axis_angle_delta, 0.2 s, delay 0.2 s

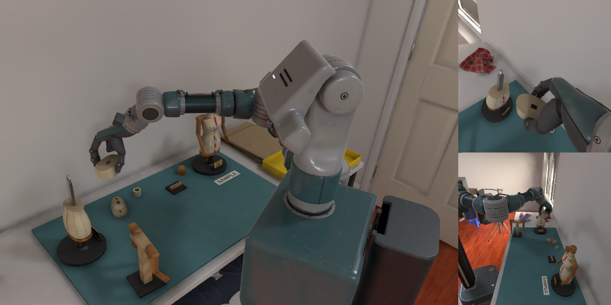R 640 -191 255, 1 24 -97, 100 4 1, 50, tips 15 14 124, 23 78 125, 7 79 125, -10 42 56, -22 41 51. Base. Camera -23 500 891, 34 -77 -54, -90 -43 5

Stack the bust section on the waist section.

position: 0.8 1.0 4.0; rotation: 0.00 0.00 -1.00 33.4; gripper: 3.5; thumb: 0.1 1.4 -0.2; index: -0.1 -0.6 -0.1; middle: 0.0 -0.8 -0.2; ring: 0.0 0.0 0.0; little: 0.0 0.0 0.0
base: 0.0 0.0 0.0
